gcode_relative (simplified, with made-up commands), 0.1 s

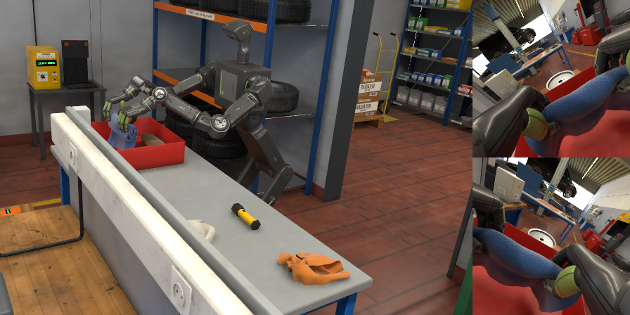R 685 -79 1008, 28 17 -94, 96 0 28, 13, tips 16 34 123, 21 63 125, 4 61 124, -12 58 122, -28 58 109. L 683 68 1007, 27 -17 -95, -96 1 -28, 11, tips 15 -30 125, 21 -58 125, 2 -53 127, -13 -50 123, -28 -49 110. Base. Camera 1369 2012 1670, -52 -78 -36, -84 53 8

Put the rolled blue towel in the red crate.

T1 G91 G1 X-0.4 Y0.2 Z-8.3 A0.2 B1.1 C0.0 S0.6
T2 G91 G1 X-0.5 Y-0.1 Z-8.5 A-0.1 B1.1 C0.0 S0.0
